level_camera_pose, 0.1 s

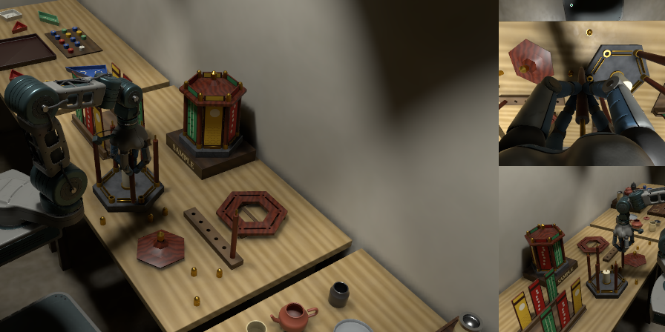R -277 1067 1370, 1 100 -1, 16 0 99, 10, tips 0 -14 157, 14 0 157, 0 16 157, -15 0 157. Base. Camera 1269, 5 60 80, 100 -8 0
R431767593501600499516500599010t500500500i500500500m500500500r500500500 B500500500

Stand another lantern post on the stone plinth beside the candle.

R419766598500600500516500599000t500520487i470500479m500468478r530500480
